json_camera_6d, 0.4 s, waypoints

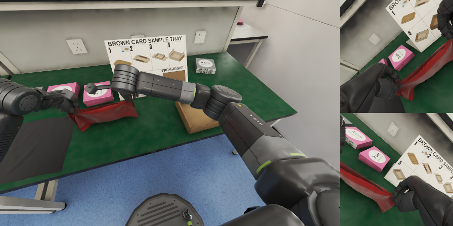R -186 -57 569, -6 59 81, -32 -78 54, 0, tips 17 47 121, 21 60 125, 5 57 124, -12 55 122, -27 57 109. L -391 -7 518, -5 59 80, 22 79 -57, 0, tips 18 -46 122, 24 -58 126, 4 -53 124, -13 -50 122, -28 -52 110. Base. Head -17 43. Camera 536, 5 -62 -78
{"right": {"position": [-0.186, -0.057, 0.569], "rotation": [-0.945, 0.224, -0.239, -0.322, -0.777, 0.541], "gripper": 0.000, "thumb": [0.017, 0.047, 0.121], "index": [0.021, 0.060, 0.125], "middle": [0.005, 0.057, 0.124], "ring": [-0.012, 0.055, 0.122], "little": [-0.027, 0.057, 0.109]}, "left": {"position": [-0.391, -0.007, 0.518], "rotation": [0.975, -0.143, 0.172, 0.217, 0.793, -0.569], "gripper": 0.000, "thumb": [0.018, -0.046, 0.122], "index": [0.024, -0.058, 0.126], "middle": [0.004, -0.053, 0.124], "ring": [-0.013, -0.050, 0.122], "little": [-0.028, -0.052, 0.110]}, "base": [0.000, 0.000, 0.000], "head": [-0.301, 0.750]}

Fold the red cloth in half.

{"right": {"position": [-0.177, -0.031, 0.558], "rotation": [-0.945, 0.224, -0.239, -0.318, -0.803, 0.504], "gripper": 0.000, "thumb": [0.019, 0.067, 0.110], "index": [0.020, 0.044, 0.119], "middle": [0.004, 0.051, 0.121], "ring": [-0.012, 0.054, 0.122], "little": [-0.027, 0.057, 0.109]}, "left": {"position": [-0.384, 0.018, 0.506], "rotation": [0.974, -0.141, 0.175, 0.215, 0.817, -0.536], "gripper": 0.000, "thumb": [0.019, -0.068, 0.109], "index": [0.020, -0.040, 0.118], "middle": [0.005, -0.048, 0.121], "ring": [-0.013, -0.050, 0.122], "little": [-0.028, -0.052, 0.110]}, "base": [0.000, 0.000, 0.000], "head": [-0.303, 0.750]}
